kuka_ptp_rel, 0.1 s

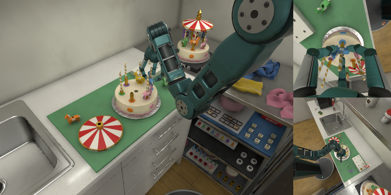R joints 13 15 119 -24 -98 -145, 464 -124 157, 8 4 -100, -54 84 -1, 34, tips 0 -26 152, 22 13 152, -22 13 152. Torso joints 828. Base. Camera -10 409 654, 52 -54 -66, -71 -70 2

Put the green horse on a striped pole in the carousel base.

PTP_REL {A1 -0.01, A2 2.10, A3 1.47, A4 -0.39, A5 -3.25, A6 -1.54}
GRIP(34.6)
